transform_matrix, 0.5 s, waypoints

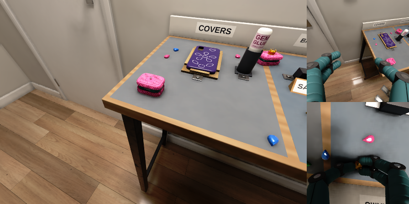R 442 -583 2, 2 0 -100, 30 96 1, 6, tips 0 -13 130, 12 10 131, -12 8 130. L 518 195 248, 52 -56 -64, -73 -68 1, 75, tips 0 46 146, 12 -45 147, -12 -45 147. Base. Head -6 45. Camera 189 -8 192, 71 -7 -70, -10 -99 0
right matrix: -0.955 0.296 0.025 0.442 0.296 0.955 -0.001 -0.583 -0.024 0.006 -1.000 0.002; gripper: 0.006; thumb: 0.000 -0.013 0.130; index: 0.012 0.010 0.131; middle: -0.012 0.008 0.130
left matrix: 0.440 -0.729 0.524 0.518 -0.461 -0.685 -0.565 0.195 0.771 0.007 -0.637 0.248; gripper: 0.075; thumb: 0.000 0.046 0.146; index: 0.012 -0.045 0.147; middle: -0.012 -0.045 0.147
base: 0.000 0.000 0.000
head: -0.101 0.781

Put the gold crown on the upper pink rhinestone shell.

right matrix: -0.893 0.281 0.351 0.449 0.296 0.955 -0.012 -0.566 -0.338 0.093 -0.936 0.088; gripper: 0.000; thumb: 0.000 -0.010 0.128; index: 0.012 0.006 0.130; middle: -0.012 0.007 0.130
left matrix: 0.440 -0.729 0.524 0.518 -0.461 -0.685 -0.565 0.194 0.771 0.007 -0.637 0.248; index: 0.012 -0.046 0.147; middle: -0.012 -0.046 0.147
base: 0.000 -0.001 -0.001
head: -0.099 0.780
